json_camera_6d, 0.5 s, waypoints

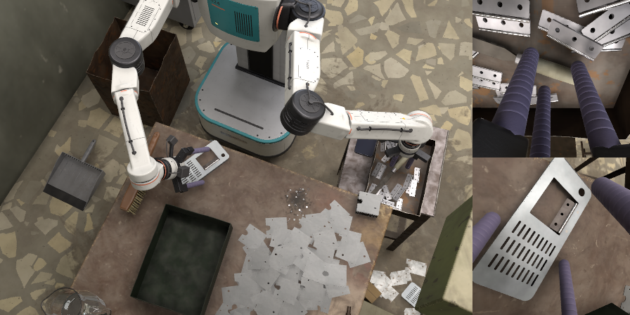R -132 19 1687, 57 -11 81, 55 -69 -48, 116. L 578 13 1793, 7 44 90, 19 -89 42, 46. Camera 2361, -7 -37 -93
{"right": {"position": [-0.132, 0.019, 1.687], "rotation": [-0.613, -0.717, 0.332, 0.547, -0.689, -0.476], "gripper": 0.116}, "left": {"position": [0.578, 0.013, 1.793], "rotation": [-0.980, -0.142, 0.142, 0.190, -0.887, 0.422], "gripper": 0.046}}

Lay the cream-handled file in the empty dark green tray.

{"right": {"position": [-0.132, 0.023, 1.694], "rotation": [-0.610, -0.720, 0.329, 0.548, -0.684, -0.481], "gripper": 0.092}, "left": {"position": [0.576, 0.020, 1.802], "rotation": [-0.973, -0.180, 0.144, 0.221, -0.909, 0.353], "gripper": 0.020}}
